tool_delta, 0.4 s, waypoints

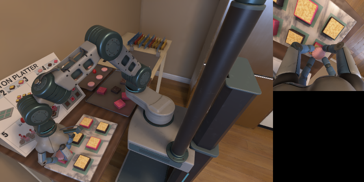R -276 591 282, 0 100 0, -52 0 -85, 41, tips 0 -30 157, 30 0 157, 0 30 157, -30 0 157. Base. Camera 645, 3 66 75, 100 -5 0

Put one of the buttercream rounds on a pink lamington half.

R500500503500500500512t500493500i508500500m500508500r492500500 B500500500
